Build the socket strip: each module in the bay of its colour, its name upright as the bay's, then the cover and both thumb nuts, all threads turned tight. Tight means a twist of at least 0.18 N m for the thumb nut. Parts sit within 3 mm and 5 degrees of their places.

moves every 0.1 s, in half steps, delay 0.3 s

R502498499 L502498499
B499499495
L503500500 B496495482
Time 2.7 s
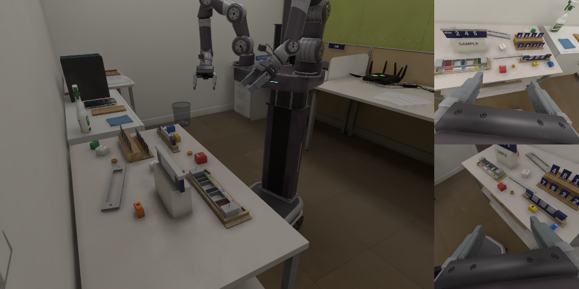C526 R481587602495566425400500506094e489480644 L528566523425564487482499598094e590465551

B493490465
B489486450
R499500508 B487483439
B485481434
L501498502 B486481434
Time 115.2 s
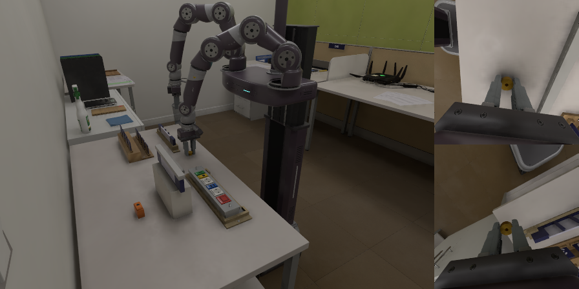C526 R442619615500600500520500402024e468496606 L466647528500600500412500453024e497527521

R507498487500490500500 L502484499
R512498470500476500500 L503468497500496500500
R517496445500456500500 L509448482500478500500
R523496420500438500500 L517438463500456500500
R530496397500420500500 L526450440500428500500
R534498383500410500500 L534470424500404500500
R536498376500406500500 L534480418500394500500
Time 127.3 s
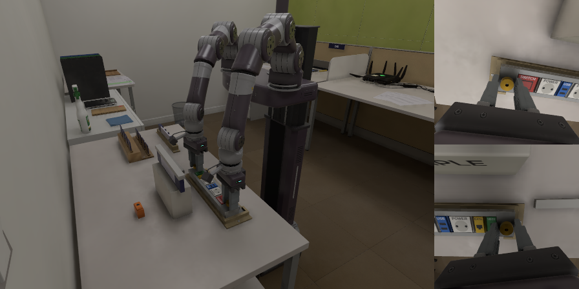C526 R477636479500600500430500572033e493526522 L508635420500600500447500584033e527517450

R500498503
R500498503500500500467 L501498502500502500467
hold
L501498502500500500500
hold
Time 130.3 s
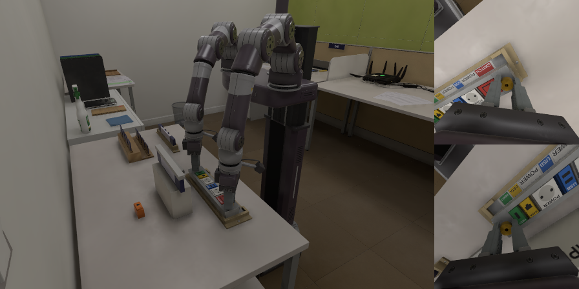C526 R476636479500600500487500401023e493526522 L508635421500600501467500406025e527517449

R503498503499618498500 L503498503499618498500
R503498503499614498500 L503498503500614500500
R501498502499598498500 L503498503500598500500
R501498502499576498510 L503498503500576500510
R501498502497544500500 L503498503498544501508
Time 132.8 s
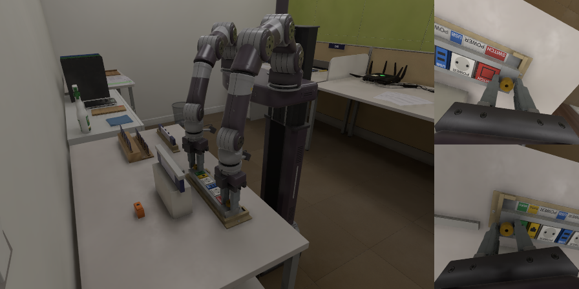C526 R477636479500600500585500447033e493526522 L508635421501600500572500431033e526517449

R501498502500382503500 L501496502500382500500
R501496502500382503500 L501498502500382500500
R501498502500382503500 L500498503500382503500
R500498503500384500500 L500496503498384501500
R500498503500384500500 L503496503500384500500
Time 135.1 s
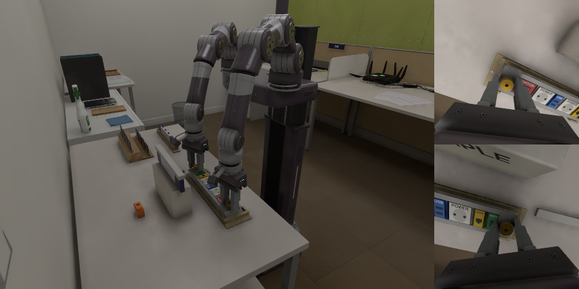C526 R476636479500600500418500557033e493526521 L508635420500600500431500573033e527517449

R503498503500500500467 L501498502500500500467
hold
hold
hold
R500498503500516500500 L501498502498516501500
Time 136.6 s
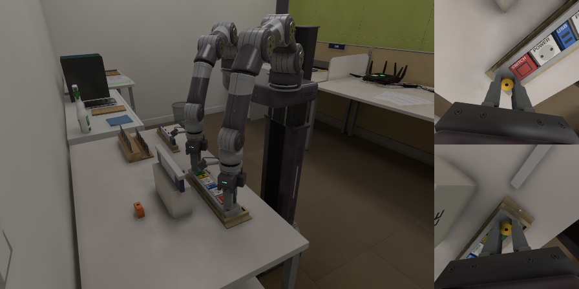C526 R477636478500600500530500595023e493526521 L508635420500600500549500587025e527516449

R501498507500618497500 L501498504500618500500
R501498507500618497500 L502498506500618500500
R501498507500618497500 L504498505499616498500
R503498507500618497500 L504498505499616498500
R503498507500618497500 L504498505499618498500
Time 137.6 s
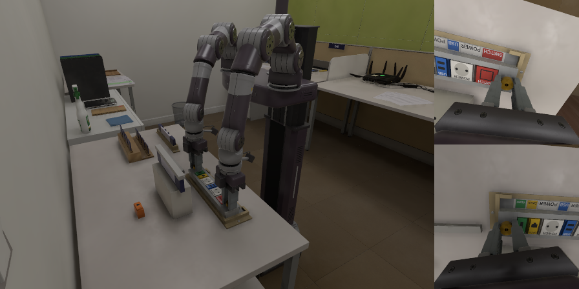C526 R476636478499600501560501420023e493526521 L508635420499600500542500409025e527516449

R504498505499618498500 L504498502497616497500
R503498503499618498500 L504498502497616500500
R503498503497618497500 L504498502497618500500
R504498502497616497500 L504498502497618500500
R503498503499618498500 L504498502497618500500
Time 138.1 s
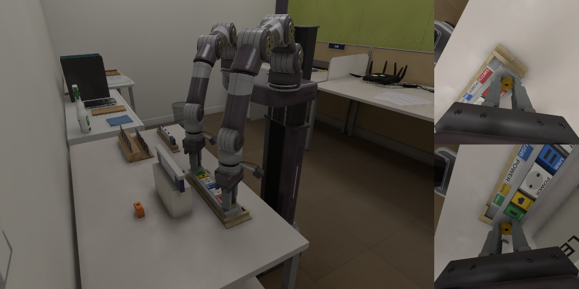C526 R476636479500600500456500410023e493526521 L508635421500600501438500421025e527516449

R501498502499606498500 L503498500500606500500
R501498502499588498500 L503498500500588500500
R501498502499560498510 L503498500499560498510
R501498502499528498500 L503498500497526500508
L501498502498506501500
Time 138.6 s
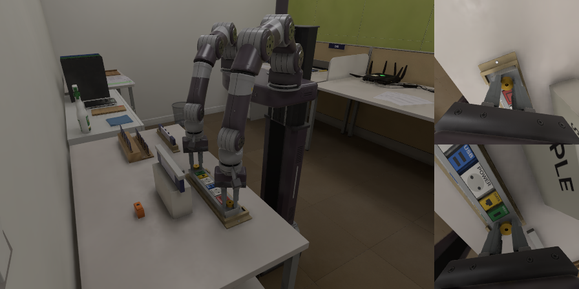C526 R476636479500600500400500492023e493526521 L508635421500600501401500513025e527517449

hold
R500498503500482500500 L500496503500484500500
R500498503500456500500 L500498503500456500500
R503498503500426500500 L501498502500426500500
R503498503500400503500 L501498502500400500500
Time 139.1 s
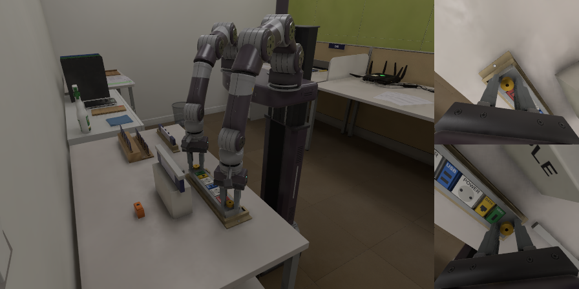C526 R477636478500600500401500510033e493526521 L509635420500600500405500531033e527517449

R501496502500388503500 L503498503500388500500
R500496503500384500500 L501498504500384500500
R500498503500382500500 L500496503500382500500
R500498503501382502500 L500496503500382500500
R501498502500382503500 L501498502500382500500
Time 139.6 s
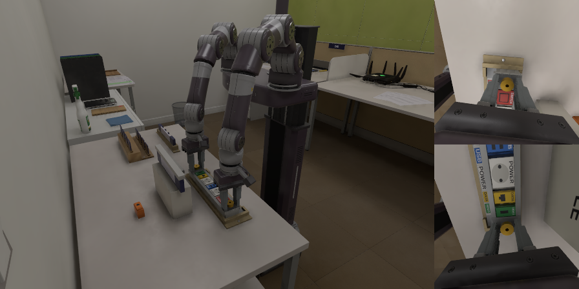C526 R477636478500600500425500434033e493526521 L509635420500600500413500451033e527517449

R503498503498384501500 L501498502501384502500
R501498504500384500500 L501498502500384503500
R500498503501382502500 L500498503500382500500
R500498503501382502500 L501498504500382500500
R501498502500382503500 L501498502500382500500
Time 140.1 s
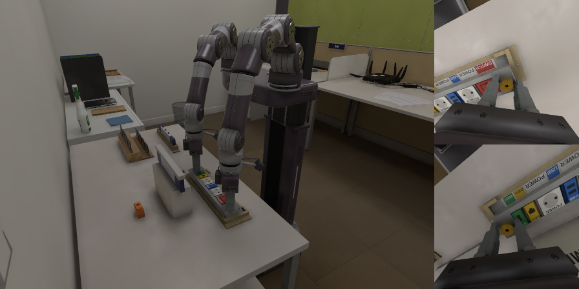C526 R477636479500600500524500403033e493525521 L508635420500600500504500400033e527517449

R501498502498384501500 L501498502500382500500
R501498502500384500500 L500498503501384502500
R500498503501382502500 L501496504501384502500
R500498503500382503500 L503496503500382500500
R501498504500382503500 L501498502500382500500
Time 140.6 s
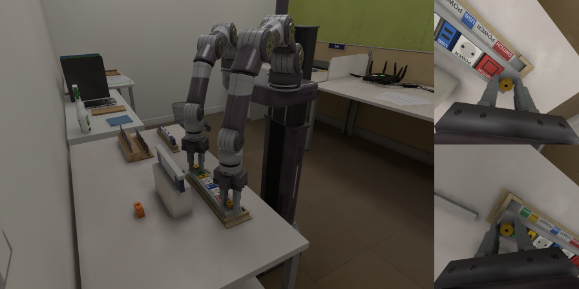C526 R477636479500600500597500477033e493526521 L508635420501600500591500458033e526517449

R503498503501382502500 L500498503498382501500
R501498502501384502500 L500498503498382501500
R500498503498384501500 L500498503500384500500
R500498503498382501500 L501498502501384502500
R501498502501382502500 L501498502501384502500
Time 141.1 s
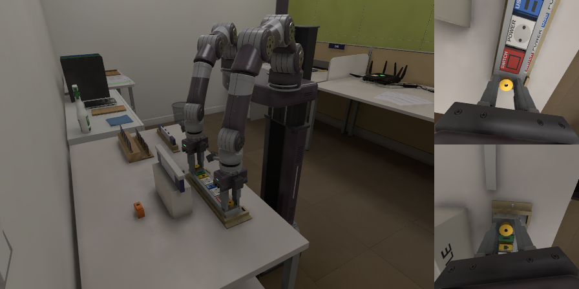C526 R477636479500600501564499577033e493526521 L508635420500600500579500562033e527517449

R501498502501382502500 L501498504500382500500
R500498503498384501500 L500498503500382500500
R500498503498394501500 L500496503498394501500
R501496504500412500500 L501496502500412500500
R503496503500440500500 L503498503500440500500
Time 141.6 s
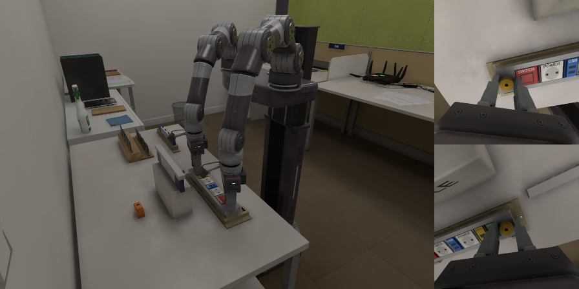C526 R477636478500600501461499592033e493526521 L508635421500600501481499598033e527517449

R501498502498474501500 L501498502500474500500
hold
R500498503500500500500
hold
hold
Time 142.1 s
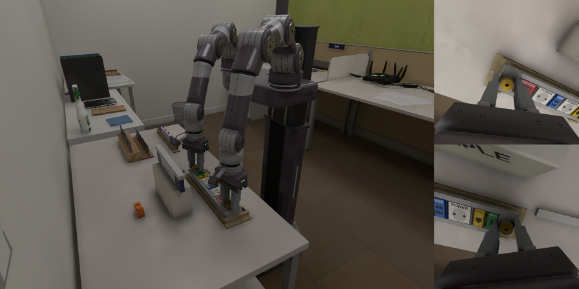C526 R477636479500600500418500557033e493525521 L508635420500600501431499572033e527517448

R501498502500500500467 L501498504500500500467
hold
hold
hold
R501498504500516500500 L501498502500516500500
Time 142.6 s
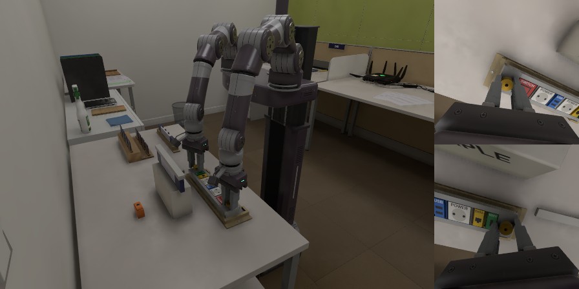C526 R477636478500600500417500556025e493525521 L508635420500600501431499573023e527517448

R501498504500544500500 L501498502499544498500
R501498504500574500500 L503498503497572500500
R501498504499600498500 L503498503498598501500
R501498504499614498500 L503498503499612498500
R501498504499616498500 L503498503499616498500
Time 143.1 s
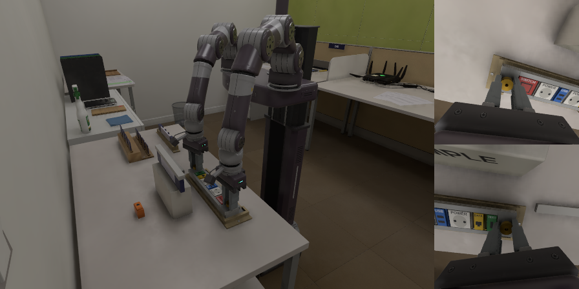C526 R477636478500600500432500573024e493525521 L508635420500600501449499586023e527517449

R501498504499618498500 L503498503499618498500
R501498504499618498500 L503498503499618498500
R501498504499618498500 L503498503499618498500
R501498504499618498500 L503498503499618498500
R501498504499618498500 L504498505499616498500
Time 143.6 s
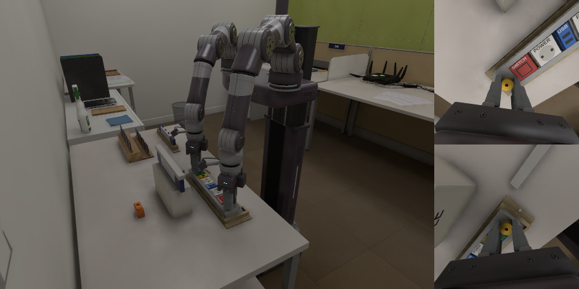C526 R477636478499600500530500595024e493525521 L508635420500600501549500587023e527517449

R501498504499618498500 L505498503499616498500
R501498504500618497500 L505498503499618498500
R501498504500616497500 L505498503499618498500
R501498504499618498500 L505498503499618498500
R503498503499618498500 L505498503499618498500
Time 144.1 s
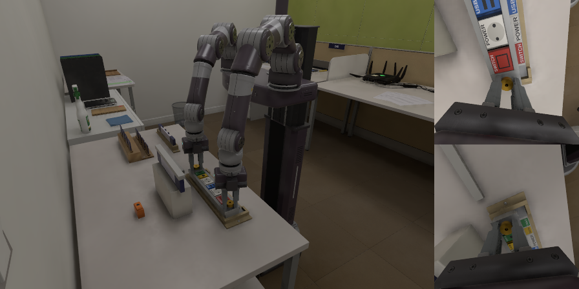C526 R476636478499600500599500517024e493525521 L508635420500600500600500497023e526516449

R503498503500616497500 L504498502499616498500
R503498503500618497500 L504498502499616498500
R503498503499618498500 L506498501499618498500
R503498503499618498500 L506498501497618500500
R503498503499618498500 L504498502497618500500
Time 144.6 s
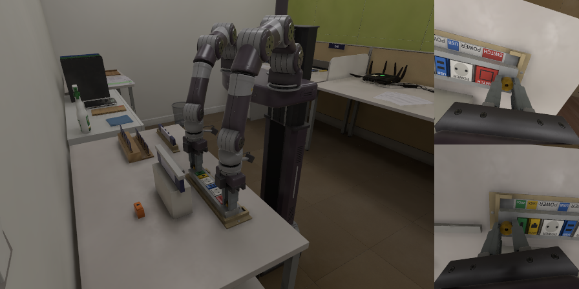C526 R476636478500600501560501420024e493526521 L508635420500600501543501410023e527517448

R500498503499618498500 L504498502497616500500
R500498503499616498500 L504498502497616500500
R500498503499616498500 L503498500497618500500
R501498502499618498500 L503498500497618500500
R501498502499618498500 L503498500497618500500
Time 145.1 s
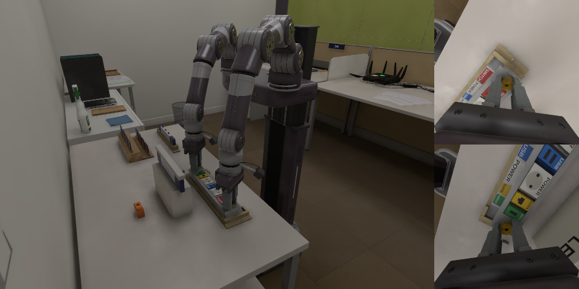C526 R476636478500600501456501410024e493526521 L508635420499600501440500420023e527517448

R503498503498606501500 L503498500497606500500
R501498502500588500500 L501498502497588500500
R501498502500560500510 L501498502498560501510
R500498503498528501500 L501498502498528501500
hold
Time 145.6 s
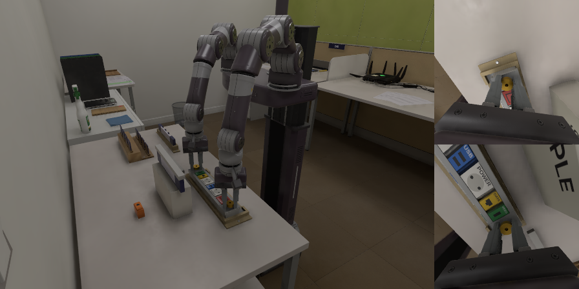C526 R476637479500600500400500492023e493526521 L508636420500600501401500511023e526517448

hold
R501498502500482500500 L500496503500484500500
R501498502500454500500 L501496502500456500500
R503498503500426500500 L501498502500428500500
R503498503500402500500 L501498502500404500500
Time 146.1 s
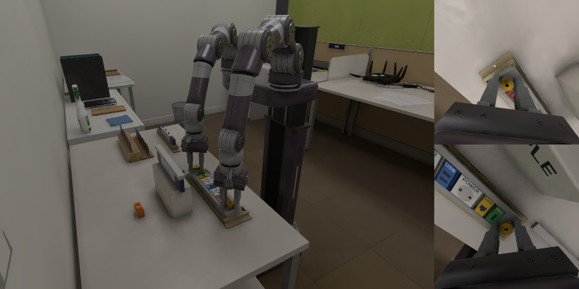C526 R476637479500600500401500510033e493525521 L508636420500600500404500529033e527517448

R501498502501386502500 L501498502500390500500
R500498503500382503500 L503498503500386500500
R500498503498382501500 L501498504500386500500
R500498503500382500500 L500496503500386500500
R501498502501382502500 L500496503500388500500
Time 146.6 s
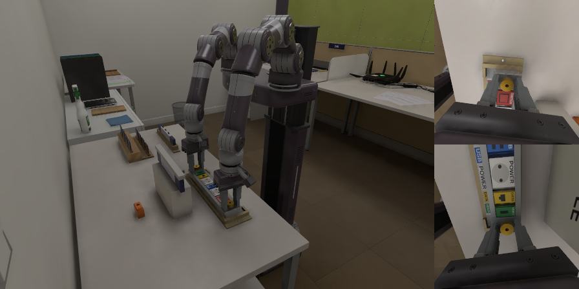C526 R477637478500600500425500434033e493526521 L509636420500600500413500451033e527517448

R503498503501382502500 L501498502500388500500
R503498503500382500500 L501498502500386500500
R500498503500382500500 L501498502498386501500
R500498503500384503500 L501498504498386501500
R500498503500382503500 L501498504501386502500
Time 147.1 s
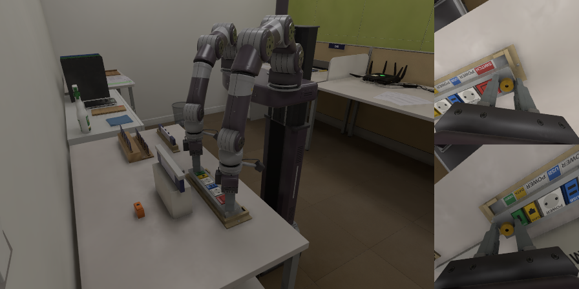C526 R477637478500600500526500403033e493526521 L509636420500600500500500400033e526517448

R503498503500382500500 L501496502501386502500
R501498502500382500500 L501496502500386500500
R500498503500382503500 L500498503500386500500
R500498503500382503500 L500498503500386500500
R503498503501382502500 L500498503501386502500
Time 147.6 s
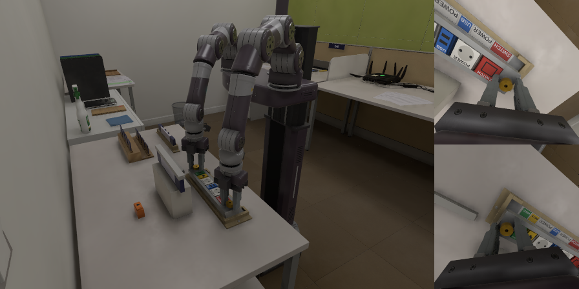C526 R477637478501600500598499479033e493526521 L509636420500600500587500452033e527517448

R501498502500382500500 L501498502500386503500
R500498503498382501500 L503498503498386501500
R500498503498382501500 L501496504500388500500
R500498503500394503500 L500496503500398500500
R500498503500412503500 L501498502500414500500
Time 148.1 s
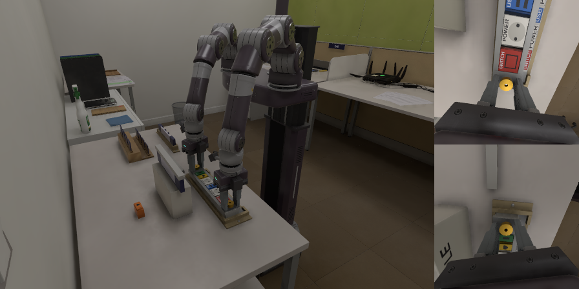C526 R477637478500600500562499578033e493526521 L509636420500600500585500553033e527517448

R503498503500440500500 L501498502500442500500
R503498503500472500500 L500498503500474500500
hold
hold
hold
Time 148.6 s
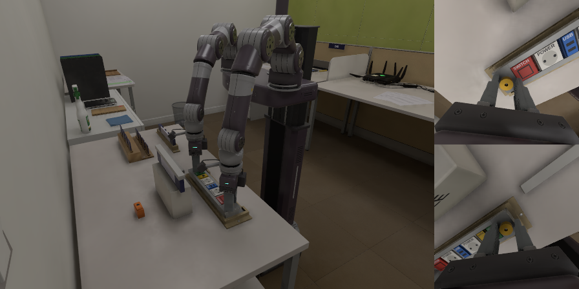C526 R477637478500600500489500599033e493526521 L509636420500600500525499597033e526517448

R500498503500502500467 L501496502498500501467
hold
hold
hold
R501498504500514500500 L503498503500516500500
R501498504500542500500 L503498503500542500500
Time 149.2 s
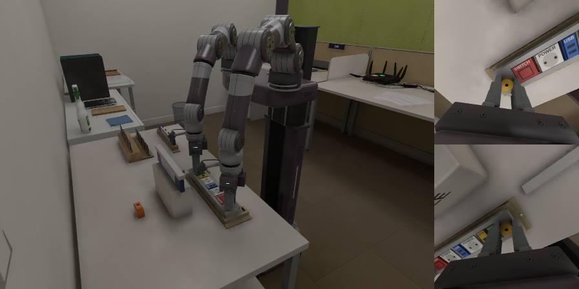C526 R476637478500600500489500599024e493526521 L508636420500600500524500597023e526517448

R503498503500572500500 L503498503500570500500
R503498503499596498500 L503498503500594500500
R503498503499610498500 L503498503499608498500
R503498503499614498500 L504498502499612498500
R503498503499614498500 L505498503499612498500
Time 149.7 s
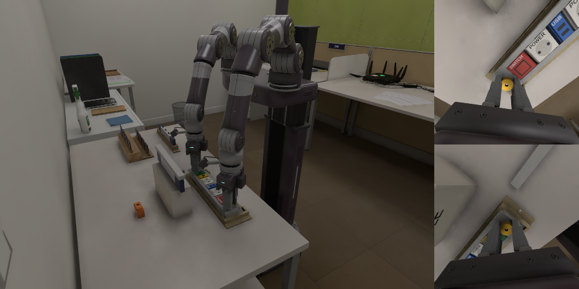C526 R477637478500600500527500596024e493526521 L508636420500600500559500581023e527517448

R503498503499612498500 L505498503499612498500
R503498503500614497500 L505498503499612498500
R503498503500614497500 L505498503499612498500
R503498503499614498500 L505498503499612498500
R503498500499614498500 L507498502499612498500
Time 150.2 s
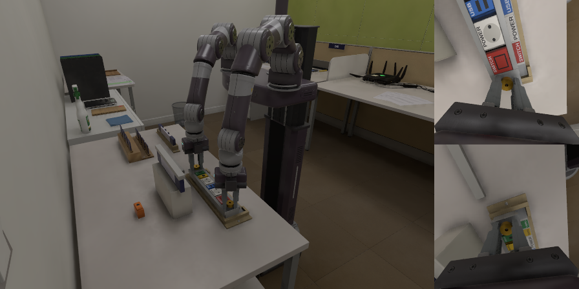C526 R477637478500600500597500524024e493525521 L508636420500600500600500490023e527517448

R503498500499614498500 L506498501499610498500
R501498502499614498500 L506498501499612498500
R501498502499614498500 L506498501499612498500
R501498502497614497500 L506498501499614498500
R501498502497614497500 L506498501497616500500
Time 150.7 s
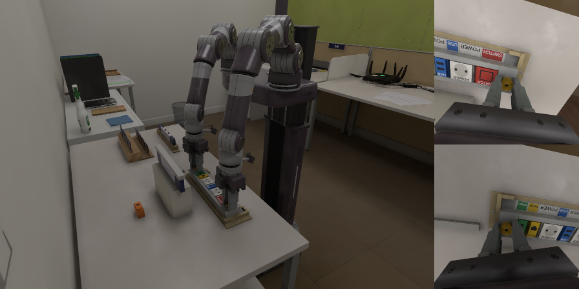C526 R477637478499600500568501426024e494526521 L508636420499600501542501409023e527517448

R501498502499614498500 L503498500497616500500
R500498500499614498500 L498498501499604498500
R500498500499614498500 L498498504499586498500
R498498501499616498500 L500498503499558498500
R500498503499618498500 L501498504500528500500
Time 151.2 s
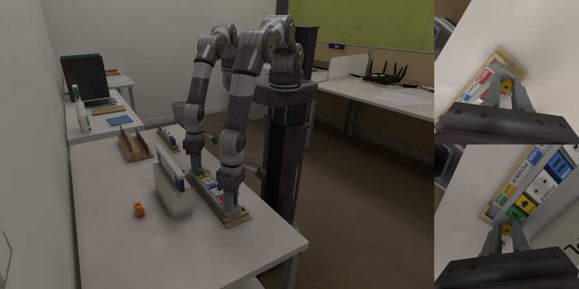C526 R477637478500600500469500405023e493526521 L509636420500600500443500418024e527517448

R501498502497606500500
R501498502498588501500
R500498503500560500500
R500498503500528500500
hold
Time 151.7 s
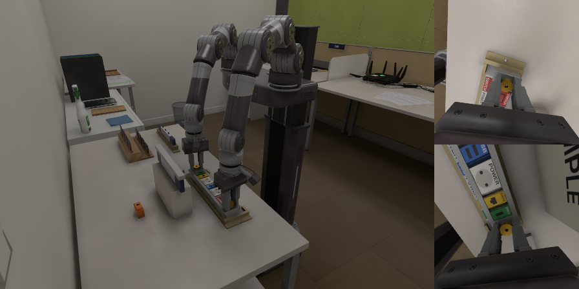C526 R477637478500600500403500475024e493526521 L509636420500600500419500441025e527517448

L503498503500502500500
hold
hold
R500498503500528500500 L501498504500526500500
R500498503500548500500 L501498504500548500500
R500498503500536500500 L501496504500536500500
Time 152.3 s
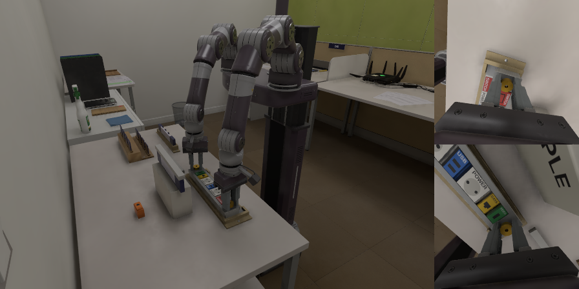C526 R477637478500600500400500493024e493526521 L508636420500600500419500441025e527517448

L503496503500514500500
R500498503498504501500
hold
hold
R500498503500502500519 L501496502499502498519
